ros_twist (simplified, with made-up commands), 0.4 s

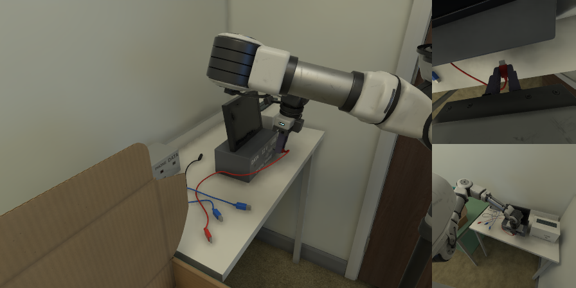R 532 -293 74, 18 0 -98, -25 -97 -5, 16. Base. Camera 456 534 520, 30 -83 -46, -95 -31 -4

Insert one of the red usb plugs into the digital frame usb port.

twist: {linear: {x: -0.011, y: -0.098, z: -0.044}, angular: {x: -0.06, y: 0.06, z: 0.03}}
gripper: {position: 0.007}
cmd_vel: {linear: {x: 0.000, y: 0.000}, angular: {z: 0.000}}
